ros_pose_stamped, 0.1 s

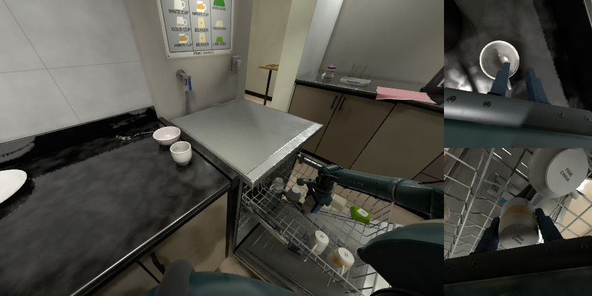R 397 -522 594, -1 0 -100, 96 -29 -1, 57. L 420 786 935, 3 50 -87, 100 -8 -1, 28. Base. Head -14 37. Camera 114 -21 1225, 78 -19 -60, -24 -97 0
right_pose: {position: {x: 0.3974, y: -0.5215, z: 0.5943}, orientation: {x: -0.802, y: -0.597, z: 0.005, w: 0.003}}
right_gripper: {position: 0.0573}
left_pose: {position: {x: 0.4201, y: 0.7860, z: 0.9348}, orientation: {x: -0.710, y: -0.656, z: -0.186, w: 0.177}}
left_gripper: {position: 0.0282}
base: {forward: 0.0000, left: 0.0000, turn_left: 0.000}
head: {pan: -0.245, tilt: 0.645}

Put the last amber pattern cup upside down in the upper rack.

right_pose: {position: {x: 0.3974, y: -0.5217, z: 0.5873}, orientation: {x: -0.802, y: -0.598, z: 0.005, w: 0.003}}
right_gripper: {position: 0.0520}
left_pose: {position: {x: 0.4198, y: 0.7944, z: 0.9211}, orientation: {x: -0.697, y: -0.669, z: -0.182, w: 0.181}}
base: {forward: 0.0001, left: 0.0001, turn_left: 0.000}
head: {pan: -0.242, tilt: 0.645}
